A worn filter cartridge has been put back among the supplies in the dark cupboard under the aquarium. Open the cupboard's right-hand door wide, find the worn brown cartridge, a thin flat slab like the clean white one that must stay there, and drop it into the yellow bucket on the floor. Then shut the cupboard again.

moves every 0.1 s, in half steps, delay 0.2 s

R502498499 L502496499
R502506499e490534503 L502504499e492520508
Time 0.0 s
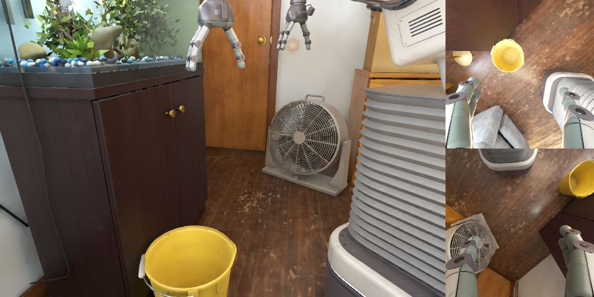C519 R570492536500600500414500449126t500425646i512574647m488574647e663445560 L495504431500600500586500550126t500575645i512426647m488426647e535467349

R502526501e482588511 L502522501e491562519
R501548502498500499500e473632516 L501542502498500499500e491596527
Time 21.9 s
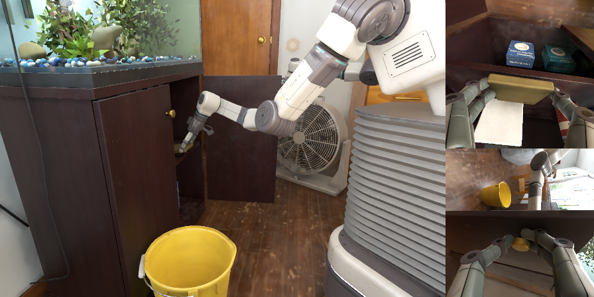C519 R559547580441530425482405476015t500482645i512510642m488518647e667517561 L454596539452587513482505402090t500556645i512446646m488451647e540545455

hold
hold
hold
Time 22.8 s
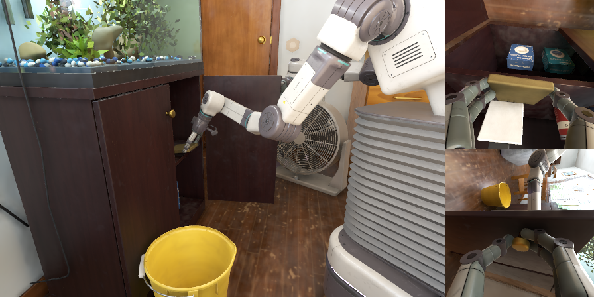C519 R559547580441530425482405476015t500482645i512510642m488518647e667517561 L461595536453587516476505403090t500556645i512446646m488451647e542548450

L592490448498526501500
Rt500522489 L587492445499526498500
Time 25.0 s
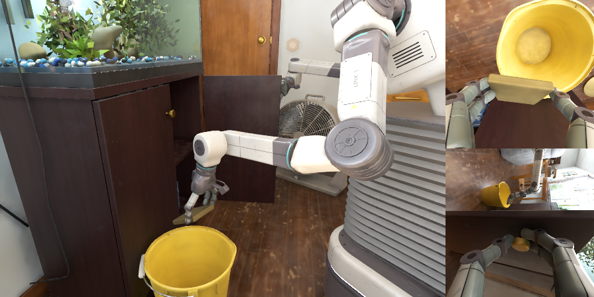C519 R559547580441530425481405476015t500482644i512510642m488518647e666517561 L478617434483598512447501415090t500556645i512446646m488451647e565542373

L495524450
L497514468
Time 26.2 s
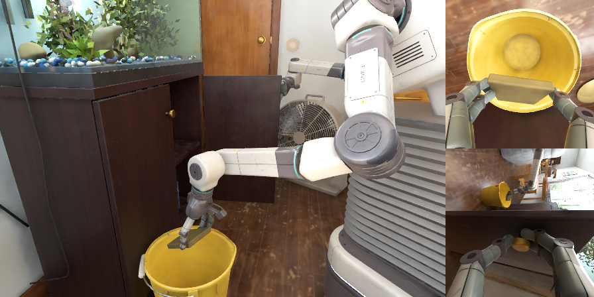C519 R559547580441530425481405476015t500482644i512510642m488518647e666516561 L477628419483598512447501415090t500556645i512446646m488451647e567539369

L507562486t500493501i500506501m500505500
L505542488t500501500i500499500m500499500
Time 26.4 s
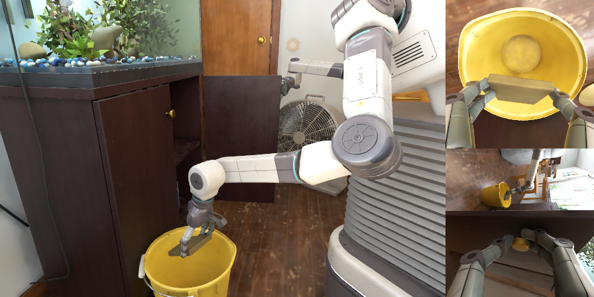C519 R559547580441530425481405476015t500482644i512510642m488518647e666516561 L477636417483598512447501415090t500556645i512446646m488451647e567541371

L502520493t500501500i500499500m500498500
Lt500502500i500499500m500497500
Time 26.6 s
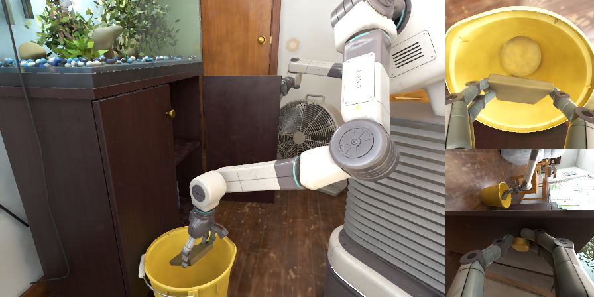C519 R559547580441530425481405476015t500482644i512510642m488518647e666517561 L478640416483598512447501415092t500557645i512445647m488451647e567542372

Lt500502500i500498500m500497500
Lt500505500i500495500m500492500
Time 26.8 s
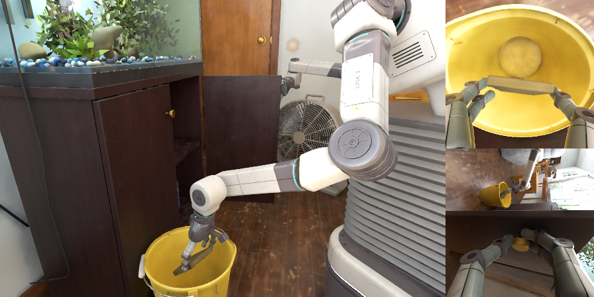C519 R559547580441530425481405476015t500482644i512510642m488518647e666516561 L478642416483598512447501415094t500558645i512443646m488450647e567543373

Lt500509500i500490500m500487500
Lt500509500i500489500m500485499
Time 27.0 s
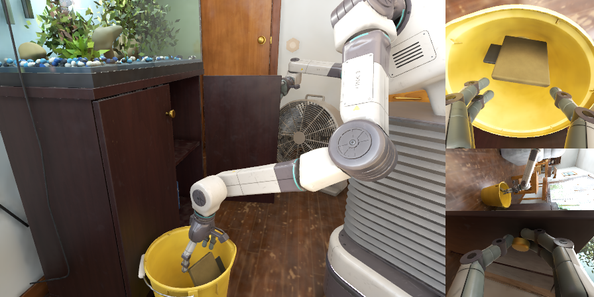C519 R559547580441530425481405476015t500482644i512510642m488518647e666516561 L478642416483598512447501415098t500560645i512442647m488447647e567543373

Li500494500m500490499
hold
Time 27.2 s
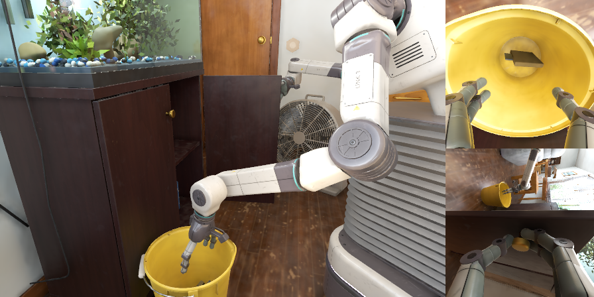C519 R559547580441530425481405476015t500482644i512510642m488518647e666516561 L478642416483598512447501415110t500565645i512436647m488440647e567543373

hold
hold
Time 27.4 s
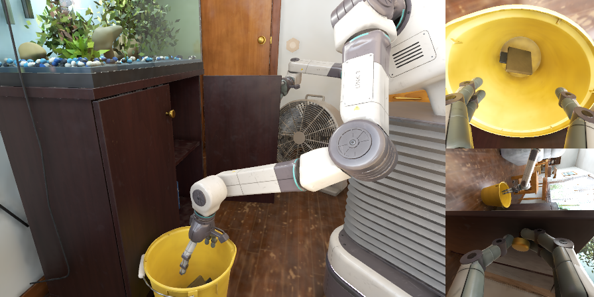C519 R559547580441530425481405476015t500482644i512510642m488518647e666516561 L478642416483598512447501415119t500569645i512432646m488433647e567543373

hold
hold
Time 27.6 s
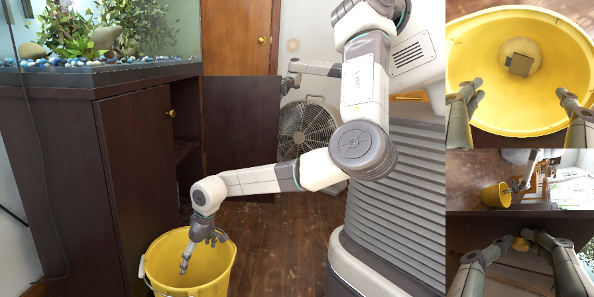C519 R559547580441530425481405476015t500482644i512510642m488518647e666516561 L478642416483598512447501415119t500569645i512432647m488433647e567543373

hold
hold
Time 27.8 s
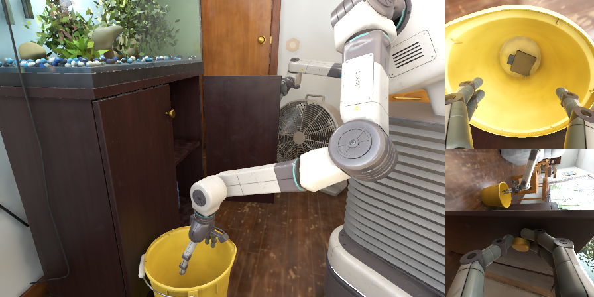C519 R559547580441530425481405476015t500482644i512510642m488518647e666516561 L478642416483598512447501415119t500569645i512432647m488433647e567543373

R495496483 L500488500501502502500t500496500i500503500m500503500
R492496463 L500478500499504504500t500491500i500509500m500509500
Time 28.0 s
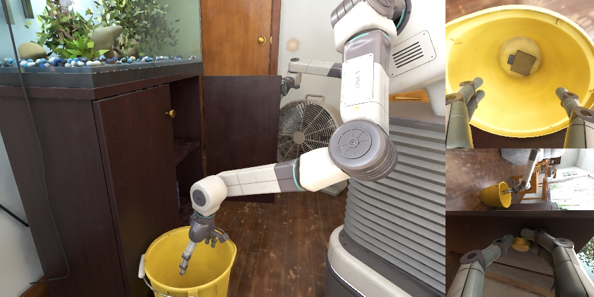C519 R559547580441530425481405476015t500482644i512510642m488518647e666516561 L478642416483598512447501415119t500569645i512432647m488433647e567543373

R487496435500506500500 L502462499498506507500t500488500i500512500m500512500
R481496414e538538488 L502450501498510509500t500490500i500512500m500512500
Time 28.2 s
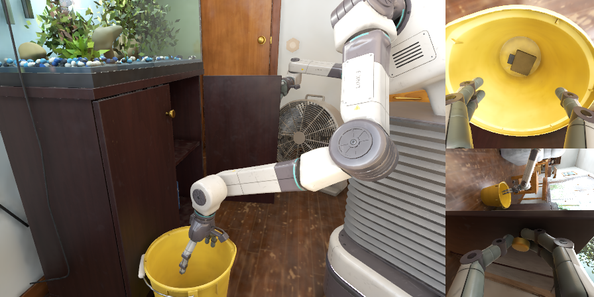C519 R558547576441530425481405476015t500482644i512510642m488518647e668519560 L478640416482598512446500416112t500565646i512436647m488437647e568542372

R473496402501506502500 L502436501497514513500t500493500i500512500m500512500
R467496399499508502500 L503426503498516515500t500495500i500512500m500512500
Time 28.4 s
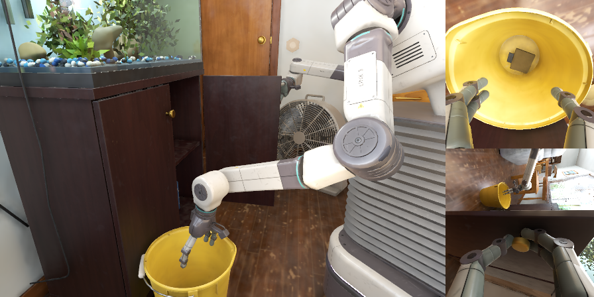C519 R557548571440531426481405476015t500482644i512510643m488518646e671521559 L478637416480597512444498417100t500559645i512442647m488443647e568541371

R462494405499508502500t500522489i500504503 L505428511498518515500t500495500i500512500m500512500e523480477
R456494406499510502500 L506434523496520518500t500494500i500512500m500512500
